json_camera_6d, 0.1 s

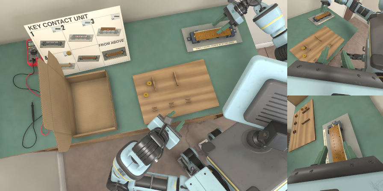R 394 -366 1105, -66 48 58, -19 -85 49, 50. L 127 89 785, 56 -38 73, 69 70 -17, 40. Base. Camera 1049, 1 -24 -97
{"right": {"position": [0.394, -0.366, 1.105], "rotation": [-0.730, -0.205, -0.652, -0.194, -0.852, 0.486], "gripper": 0.050}, "left": {"position": [0.127, 0.089, 0.785], "rotation": [0.451, -0.602, -0.659, 0.692, 0.702, -0.167], "gripper": 0.040}, "base": [0.000, 0.000, 0.000]}

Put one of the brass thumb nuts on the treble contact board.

{"right": {"position": [0.381, -0.358, 1.091], "rotation": [-0.724, -0.207, -0.658, -0.188, -0.858, 0.477], "gripper": 0.040}, "left": {"position": [0.127, 0.089, 0.785], "rotation": [0.451, -0.601, -0.659, 0.692, 0.702, -0.167], "gripper": 0.040}, "base": [0.000, 0.000, 0.000]}
